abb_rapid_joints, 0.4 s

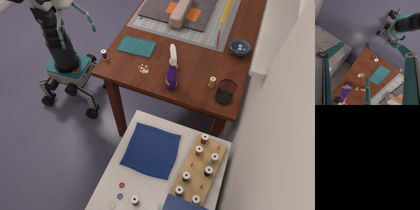R joints 5 133 8 112 -48 78 110, 420 -314 234, 0 0 -100, -3 100 0, 166, tips 0 -90 200, 78 45 200, -78 45 200. Torso joints 245. Base. Camera 1026 -1025 971, -16 52 -84, 95 30 1
MoveAbsJ [5.0,133.3,8.4,111.7,-48.0,78.4,110.0], vmax, fine, tool0;
g_MoveTo 166.4;
Set_thumb [0.0,-89.6,199.8];
Set_index [77.6,44.7,199.9];
Set_middle [-77.6,44.7,199.9];
Set_torso [245.3];
Set_base [0.0,0.0,0.0];

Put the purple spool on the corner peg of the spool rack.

MoveAbsJ [2.7,130.1,11.9,114.3,-51.7,75.7,97.8], vmax, fine, tool0;
g_MoveTo 132.3;
Set_thumb [0.0,-71.1,199.8];
Set_index [61.5,36.2,199.9];
Set_middle [-61.5,36.2,199.9];
